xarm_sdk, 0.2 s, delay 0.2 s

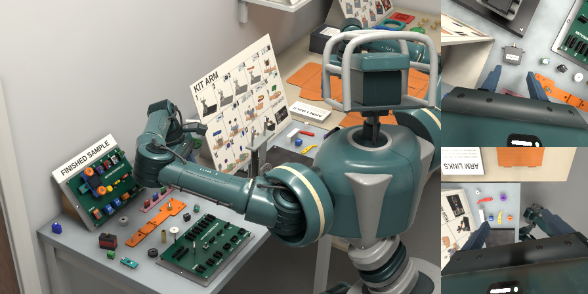R 379 -326 970, 0 0 -100, -86 -51 0, 110. L 471 174 848, -32 -20 -93, -51 86 -1, 54. Base. Camera -752 1075 1935, 65 -53 -54, -63 -77 0
right.set_servo_cartesian([379.5, -326.4, 969.9, -180.0, -0.2, -59.5])
right.set_gripper_position(850)
left.set_servo_cartesian([471.2, 173.8, 847.6, -179.6, -22.0, -149.5])
left.set_gripper_position(416)
base.move(0.0, 0.0, 0.0)

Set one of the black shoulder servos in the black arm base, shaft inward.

right.set_servo_cartesian([379.5, -326.4, 969.6, -180.0, -0.1, -59.4])
left.set_servo_cartesian([467.5, 171.0, 846.3, -179.6, -22.0, -149.0])
base.move(-0.2, 0.1, 0.0)
